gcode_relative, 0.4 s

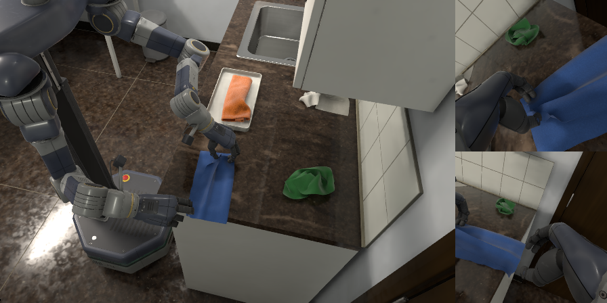R 465 -279 987, 31 39 -87, 94 1 34, 34, tips 15 22 124, 24 71 125, 6 71 125, -10 40 66, -22 39 60. L 526 -36 927, 1 0 -100, -100 -7 -1, 30, tips 15 -26 124, 23 -71 125, 7 -69 125, -10 -41 59, -21 -41 53. Base. Camera 658 -655 1761, -11 61 -79, 97 23 3

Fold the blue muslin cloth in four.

T1 G91 G1 X0.0 Y0.0 Z0.0 A0.0 B0.0 C0.0 S34.0
T2 G91 G1 X-2.2 Y0.7 Z-0.7 A-0.1 B-0.3 C-1.7 S40.6
T2 M100 (thumb) 0.1 9.0 0.0
T2 M100 (index) 0.6 -8.2 0.1
T2 M100 (middle) 0.0 -8.7 -0.1
T2 M100 (ring) -0.2 1.8 4.6
T2 M100 (little) -1.3 -0.1 3.5
